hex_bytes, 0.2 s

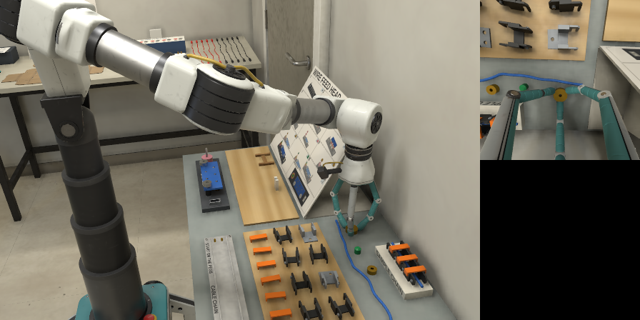R 236 704 898, 0 100 0, 34 0 94, 24, tips 0 -18 199, 17 9 199, -16 9 199. Camera 715, -3 49 87, 100 5 0

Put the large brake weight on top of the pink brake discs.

80C7FD79D800800800F3D8008157F17E87F37F08207F17F5
